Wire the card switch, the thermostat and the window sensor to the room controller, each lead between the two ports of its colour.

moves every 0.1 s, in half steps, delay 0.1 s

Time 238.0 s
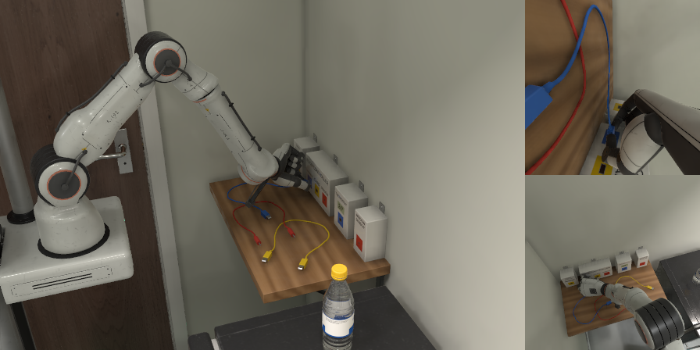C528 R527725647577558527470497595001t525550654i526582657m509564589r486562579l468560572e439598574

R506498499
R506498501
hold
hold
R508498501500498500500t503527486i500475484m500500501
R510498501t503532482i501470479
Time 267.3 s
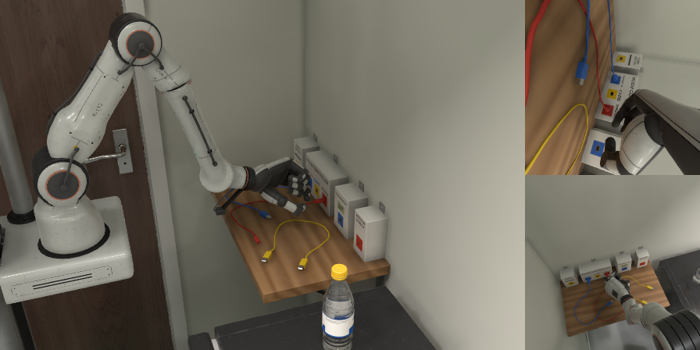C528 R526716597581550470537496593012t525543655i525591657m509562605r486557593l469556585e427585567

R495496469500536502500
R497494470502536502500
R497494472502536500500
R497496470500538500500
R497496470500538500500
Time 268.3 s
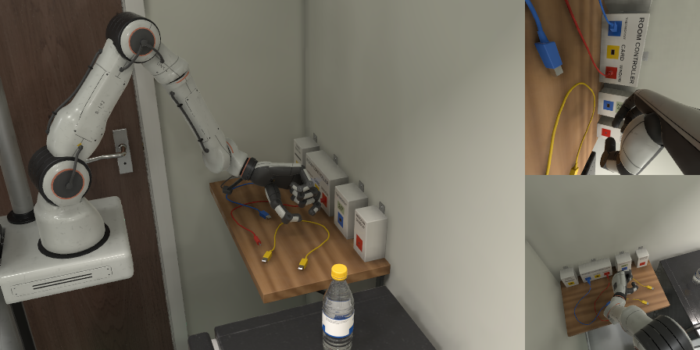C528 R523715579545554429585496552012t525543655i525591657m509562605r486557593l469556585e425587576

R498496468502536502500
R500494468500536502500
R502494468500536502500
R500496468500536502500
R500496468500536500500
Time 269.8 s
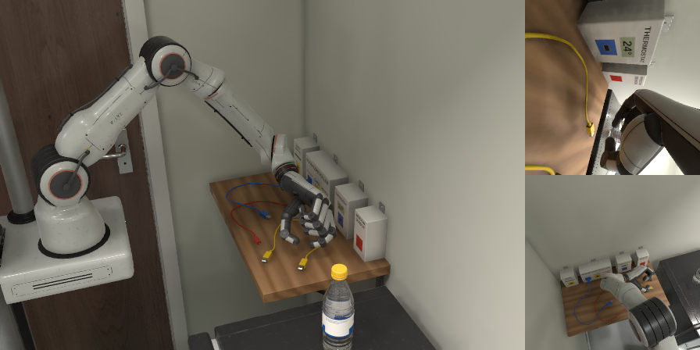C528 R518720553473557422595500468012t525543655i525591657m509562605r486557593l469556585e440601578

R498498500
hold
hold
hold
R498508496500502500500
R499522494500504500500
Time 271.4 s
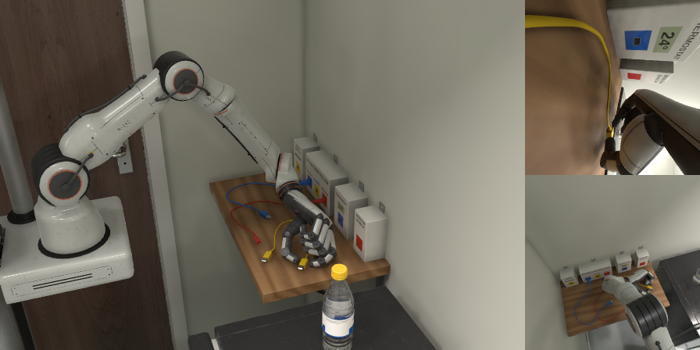C528 R518732551469556423593500463012t525543655i525591657m509562605r486557593l469556585e447611580

R498504498
Rt500504500i501495500
R500500500i500495500
Rt500503500i500495500
Rt500503500i500494500
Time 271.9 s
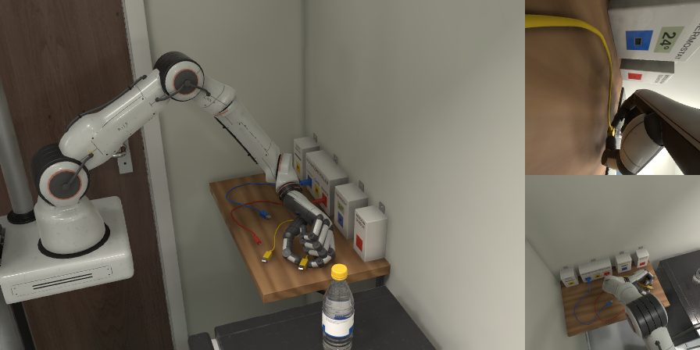C528 R518733551469556423593500463004t524547655i525584657m509562605r486557593l469556585e447612580

Rt501504500i501494500
Rt501502498i501496497m500500499r500500499l501500499
R496502498t501507496i501493495m500500496r500500496l501500496
Rt501510494i502490493m500500495
Ri502491495m500500495r500500496l501501496
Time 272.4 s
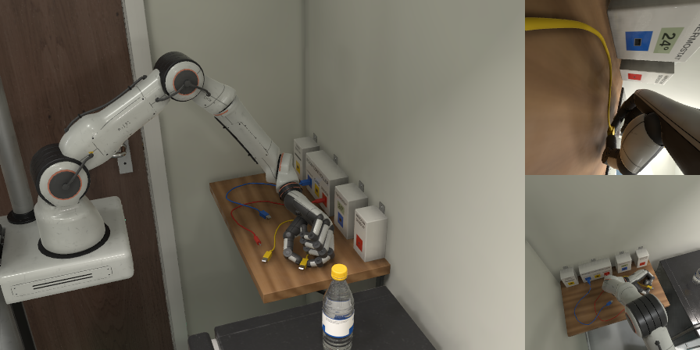C528 R518733551469557423593500463002t524549654i526582656m509562603r486557592l470556583e447612580

Rt502510496i502489495m500500496r500500496l501501496
Rm500500496r500500496
R498496500m500500496r500501496l500501497
R498490500500498500500m500500496r499501496l500501497
R497480506500492500500t501508497i502491496m500500496r499501496l500501497
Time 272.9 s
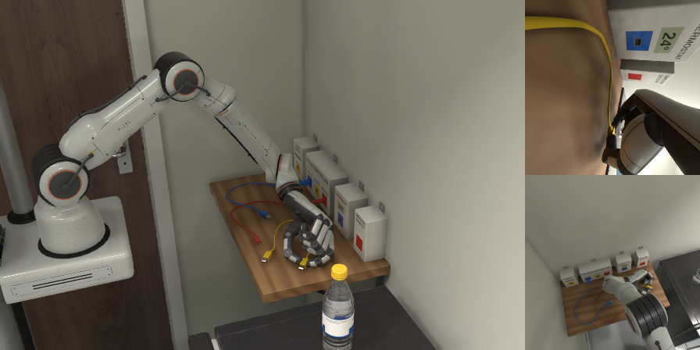C528 R518733551469557423593500463001t524549654i526581656m509562595r486558584l470557577e447611580

R495470511500486500500t501505498i501494497m500500496r499501496l500501497
R494460521500478500500t501504499i501496498m500501497l500501497
R495456530500472500500m500502498r500502498l500501498
R494460538500468500500i501495498m500502498r500502499
R493470545502466500500t501506498i501493497r500502499
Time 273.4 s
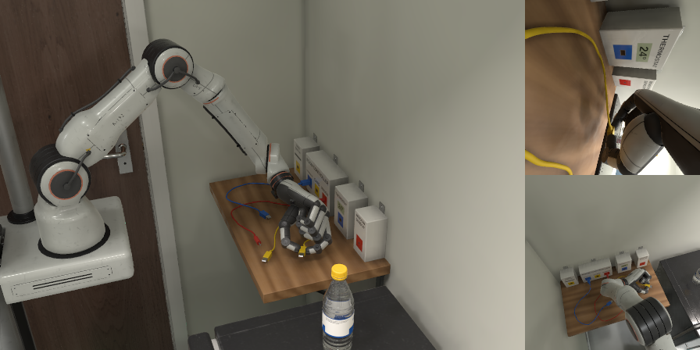C528 R518725556482556419598500478002t525549654i526582657m509563590r486559580l469559573e440602580

R490482555502466500500t501507497
R489488561500466500500t501508497i501492496
R491494565500464500500t501510496i502491495
R491494565502464500500i502490495
R489496565502464500500t501510496
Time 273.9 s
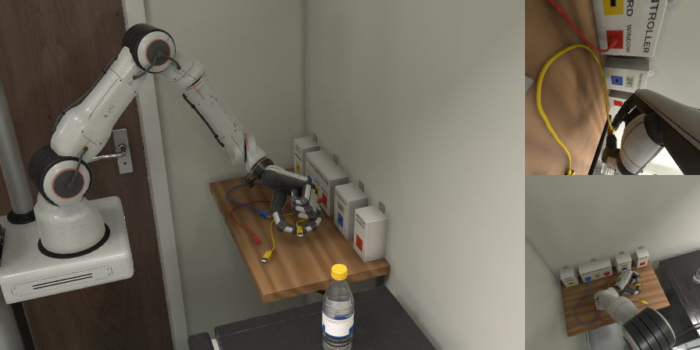C528 R518720573512556418599501515002t524549654i526581657m509564589r486561579l469560572e429593583

R491494563502464500500
R491496563502464500500
R491494563502464500500
R491496563502464500500
R491494563502466500500
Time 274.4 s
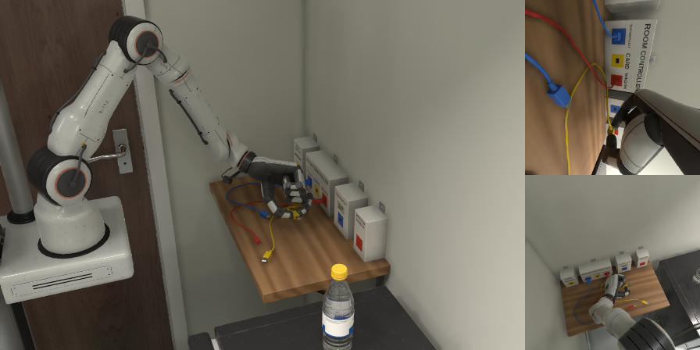C528 R517719592538556427588501547002t524549654i526581657m509564589r486561579l469560572e423589584

R491494563504464500500
R491494563504464500500
R491496561502464500500
R493494564502464498500
R493494564502464500500
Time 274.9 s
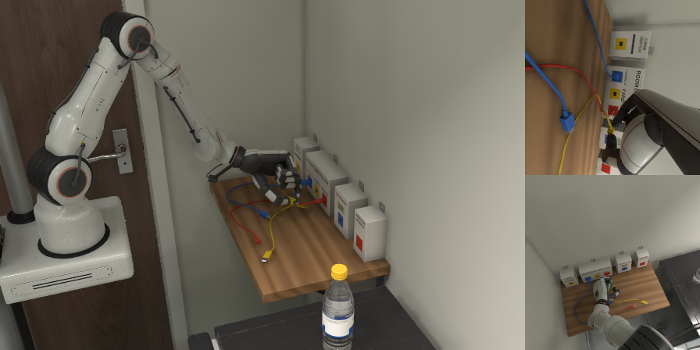C528 R515718611560557444568501574002t524549654i526581657m509564589r486561579l469560572e419587584

R493494564502464500500
R493494562504464500500
R493494562504462500500
R493494562502462500500
R493494562502464500500
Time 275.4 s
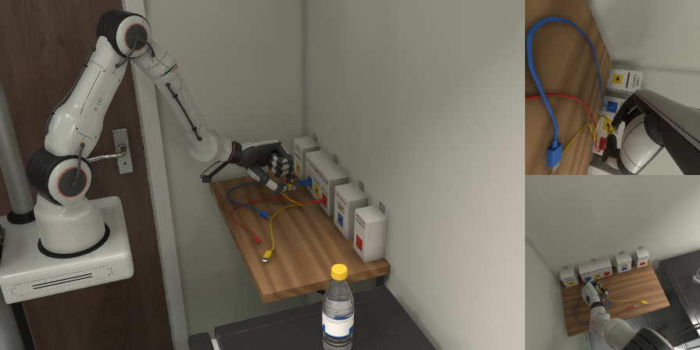C528 R514717628574557465542501591002t524549654i526581657m509564589r486561579l469560572e418586583

R495494562504464502500
R495494562504462502500
R495492562502462500500
R495492564502464500500
R497492562504464500500
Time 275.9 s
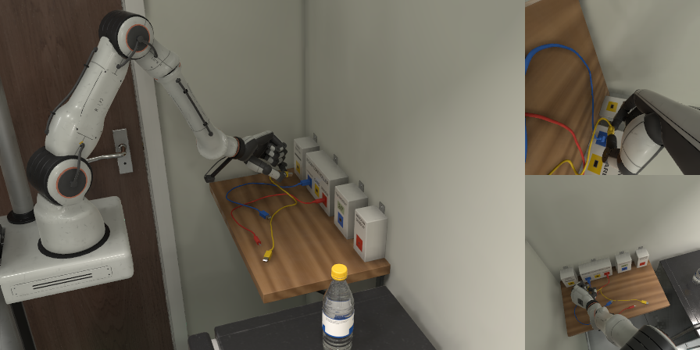C528 R512716650582557494506501600002t524549654i526581657m509564589r486561579l469560572e420587583

R497494560504464502500
R495494558502466502500
R496494552502468500500
R499494540504474500500
R501496524504484502500
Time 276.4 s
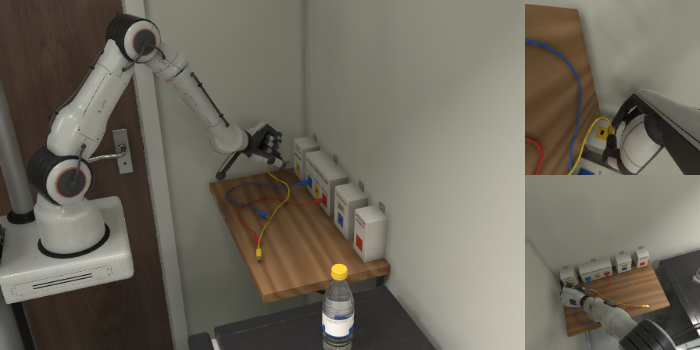C528 R510716667580557519476501597002t524549654i526581657m509564589r486561579l469560572e424590584

R501494512502492500500
R500496502502496500500
Rt501508497i501491496
Rt501505498i500494497r499501500
Rt501504499i501495498
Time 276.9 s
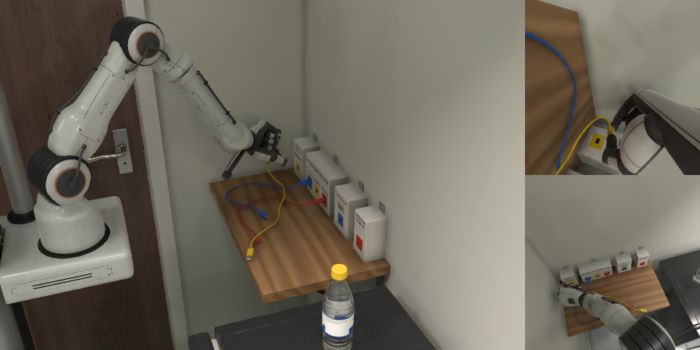C528 R510715670578558524470500595002t524549654i526581657m509564589r486561579l469560572e425591584

hold
hold
hold
hold
R500498496
hold
